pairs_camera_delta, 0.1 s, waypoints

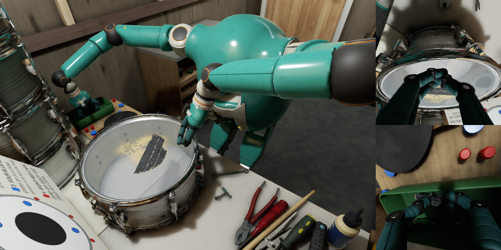R -476 -52 1053, 23 60 76, -72 64 -29, 26, tips 0 -24 145, 12 19 145, -12 19 146. L -15 53 665, -37 76 54, 1 59 -81, 0, tips 0 -5 139, 12 9 138, -12 2 143. Base. Camera 1378, -7 -77 -64

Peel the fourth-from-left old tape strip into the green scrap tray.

R: position x=+3 y=+3 z=+7 rotation rx=+1.7 ry=+0.9 rz=-1.2 grip=+17 thumb thumb_x=+0 thumb_y=-3 thumb_z=+0 index index_x=+0 index_y=+16 index_z=+3 middle middle_x=+0 middle_y=+17 middle_z=+2 | L: position x=+3 y=+14 z=+9 rotation rx=+0.7 ry=+0.7 rz=-0.8 thumb thumb_x=+0 thumb_y=+10 thumb_z=+7 index index_x=+0 index_y=-12 index_z=+9 middle middle_x=+0 middle_y=-6 middle_z=+3 | base forward=+0 left=+0 turn_left=+0.0
